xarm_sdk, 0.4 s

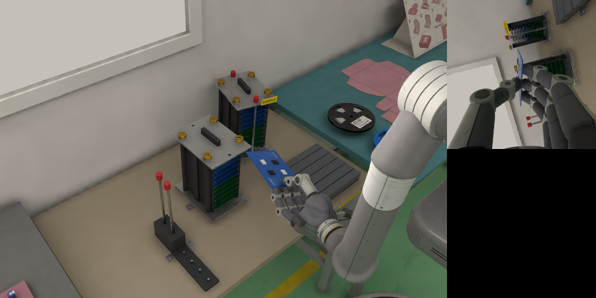R 433 274 1006, 95 -26 -14, -6 30 -95, 0, tips 0 -11 175, 30 7 178, 0 8 178, -30 9 178. Base. Camera -54 920 1826, 57 -49 -66, -64 -77 1
arm.set_servo_cartesian([433.5, 273.6, 1005.8, -98.3, 15.7, -107.7])
arm.set_gripper_position(0)
arm.move_thumb(0.0, -10.9, 175.4)
arm.move_index(30.3, 7.4, 177.9)
arm.move_middle(0.0, 7.9, 178.2)
arm.move_ring(-30.3, 8.6, 178.2)
base.move(0.0, 0.0, 0.0)

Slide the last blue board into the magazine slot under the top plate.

arm.set_servo_cartesian([457.5, 308.0, 978.7, -94.8, 0.4, -90.4])
arm.move_thumb(0.0, 9.5, 163.9)
arm.move_index(30.3, -5.5, 172.3)
arm.move_middle(0.0, -4.5, 172.9)
arm.move_ring(-30.3, -2.4, 173.6)
